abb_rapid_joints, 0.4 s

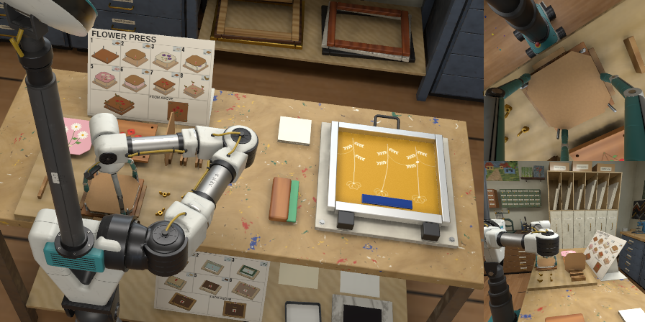R joints 90 25 -85 135 90 -96 81, 376 27 50, -1 -1 -100, 87 49 -1, 160, tips 0 -85 201, 76 45 199, -74 44 200. Torso joints 307. Base. Camera -742 -410 1695, 62 3 -78, 12 -99 6
MoveAbsJ [89.8,24.7,-84.8,135.0,90.2,-95.8,80.5], vmax, fine, tool0;
g_MoveTo 160.0;
Set_thumb [0.0,-85.0,200.7];
Set_index [76.2,44.8,199.3];
Set_middle [-73.7,43.8,200.5];
Set_torso [306.6];
Set_base [0.0,0.0,0.0];

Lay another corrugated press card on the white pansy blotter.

MoveAbsJ [89.6,24.9,-85.0,135.0,89.7,-95.6,80.4], vmax, fine, tool0;
g_MoveTo 161.3;
Set_thumb [0.0,-86.1,200.8];
Set_index [77.2,45.3,199.2];
Set_middle [-75.2,44.6,200.3];
Set_base [0.0,0.1,0.0];
